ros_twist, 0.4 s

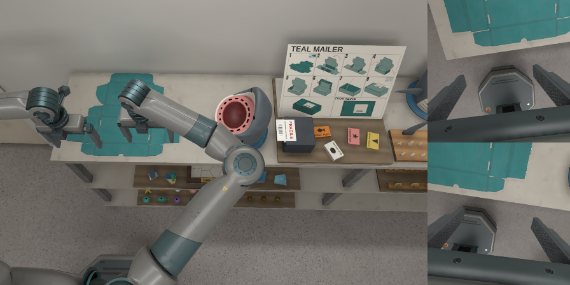R 560 -235 201, 0 0 -100, 0 -100 0, 128. L 539 5 192, 0 0 -100, 0 -100 0, 128. Base. Camera 70 -450 1230, 42 0 -91, 2 -100 0

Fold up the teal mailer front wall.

right_twist: {linear: {x: 0.060, y: 0.007, z: -0.025}, angular: {x: 0.00, y: 0.00, z: 0.00}}
right_gripper: {position: 0.110}
left_twist: {linear: {x: -0.008, y: -0.036, z: -0.042}, angular: {x: 0.01, y: -0.07, z: 0.00}}
left_gripper: {position: 0.088}
cmd_vel: {linear: {x: 0.000, y: 0.000}, angular: {z: 0.000}}
